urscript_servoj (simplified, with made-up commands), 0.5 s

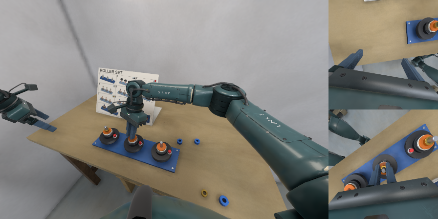R joints 87 6 -90 73 -74 80 -67, 445 83 105, -24 26 -93, 74 67 0, 16. L joints 109 66 -114 74 -67 71 -44, 537 438 147, 23 -25 -94, -74 -68 0, 110. Torso joints 328. Base. Camera 114 -14 489, 78 -12 -61, -16 -99 0
right: servoj([1.5177, 0.0999, -1.5700, 1.2713, -1.2868, 1.4005, -1.1691])
right: rq_move(219)
left: servoj([1.8986, 1.1471, -1.9874, 1.2953, -1.1754, 1.2372, -0.7620])
left: rq_move(0)
set_torso([0.328])
set_base([0.000, 0.000, 0.0000])

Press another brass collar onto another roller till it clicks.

right: servoj([1.4940, 0.0917, -1.5837, 1.2612, -1.3012, 1.3819, -1.1760])
left: servoj([1.8947, 1.1419, -1.9870, 1.2854, -1.1712, 1.2382, -0.7671])
set_base([0.000, 0.000, 0.0001])
